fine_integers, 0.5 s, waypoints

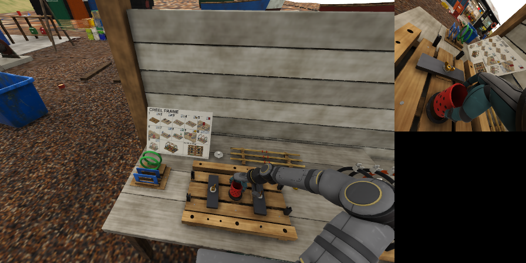R 471 31 98, -1 0 -100, 54 84 -1, 32, tips 14 10 105, 13 71 105, 5 38 53. Base. Camera 24 169 815, 75 10 -65, 13 -99 0
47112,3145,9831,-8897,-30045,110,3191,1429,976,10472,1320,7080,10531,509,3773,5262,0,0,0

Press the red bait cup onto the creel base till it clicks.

47010,3069,9387,-8907,-30059,111,1691,1703,4983,9143,1740,2973,9145,509,3776,5253,2,6,2
